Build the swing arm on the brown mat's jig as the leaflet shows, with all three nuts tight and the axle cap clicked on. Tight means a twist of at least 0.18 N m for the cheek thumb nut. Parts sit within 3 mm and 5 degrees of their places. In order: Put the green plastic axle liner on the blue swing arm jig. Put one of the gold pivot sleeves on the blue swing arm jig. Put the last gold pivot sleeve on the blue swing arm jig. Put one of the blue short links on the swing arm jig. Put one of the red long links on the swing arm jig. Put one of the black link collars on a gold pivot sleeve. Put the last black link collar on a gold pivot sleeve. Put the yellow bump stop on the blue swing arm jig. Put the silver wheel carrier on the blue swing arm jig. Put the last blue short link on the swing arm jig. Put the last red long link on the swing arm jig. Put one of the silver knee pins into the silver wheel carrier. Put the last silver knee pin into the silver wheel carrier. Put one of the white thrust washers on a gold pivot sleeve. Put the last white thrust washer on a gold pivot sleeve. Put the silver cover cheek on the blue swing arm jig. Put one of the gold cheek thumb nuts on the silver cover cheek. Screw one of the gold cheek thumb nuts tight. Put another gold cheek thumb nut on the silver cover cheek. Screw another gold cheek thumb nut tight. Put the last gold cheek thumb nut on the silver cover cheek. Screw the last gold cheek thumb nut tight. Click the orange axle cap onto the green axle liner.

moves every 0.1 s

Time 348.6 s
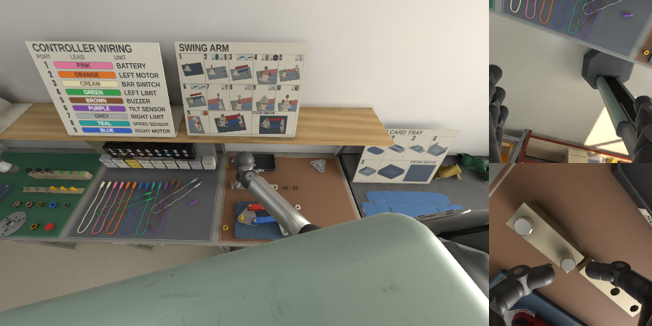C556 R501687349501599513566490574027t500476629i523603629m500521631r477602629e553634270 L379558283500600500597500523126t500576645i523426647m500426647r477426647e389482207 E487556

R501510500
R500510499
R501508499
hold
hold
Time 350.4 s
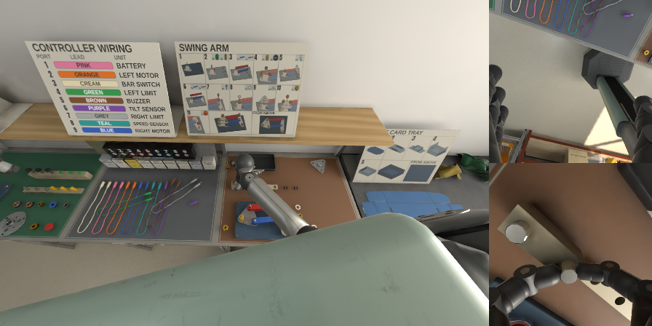C556 R501692349501599513566490574011t500483628i523601631m500512630r477602630e551634268 L379559283500600500597500523126t500576645i523426647m500426647r477426647e389482207 E487556

Ri500494505m500487493r500494505
Rt500509496i500494505m500487493r500494505
Ri500493505r500494505
Ri500493505r500493505
R501498499i500493504r500493504
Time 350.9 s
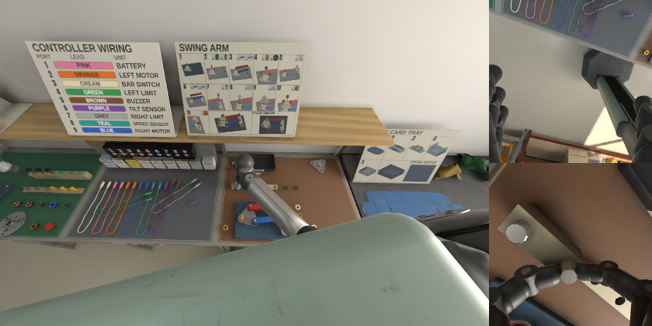C556 R501692349501599513566490574010t500483628i523591638m500511630r477592637e551634268 L379559283500600500597500523126t500576645i523426647m500426647r477426647e389482207 E487556

R501493500i500493504r500493504
R501487500i500494504r500493504
R501483500i500494503r500493504
R502483499r500493504
R501483499
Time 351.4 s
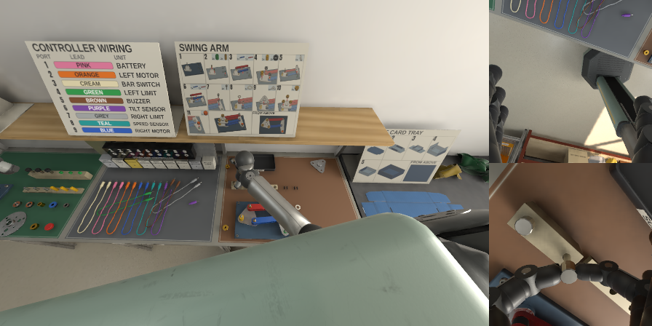C556 R501685349501599513566490574010t500483628i523581644m500511630r477582643e553633270 L379559283500600500597500523126t500576645i523426647m500426647r477426647e389482207 E487556

R503484497i500497501r500496502
R515486483
R528488467
R536489456
R540488451499500499500
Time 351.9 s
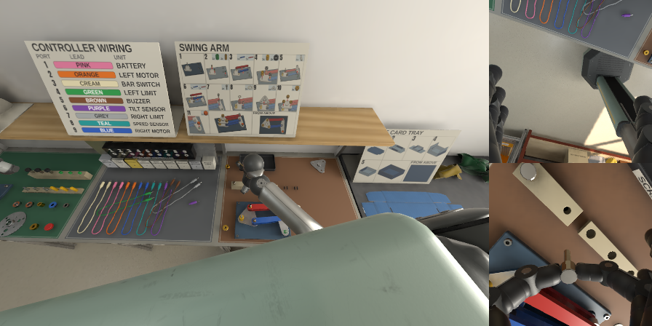C556 R511678337501599513566490574010t500483628i523579645m500511630r477578645e567634262 L379559283500600500597500523126t500576645i523426647m500426647r477426647e389482207 E487556

R542489451
R543492453499500500500
R545498454499500501500
R545503457
R539508464499500501500
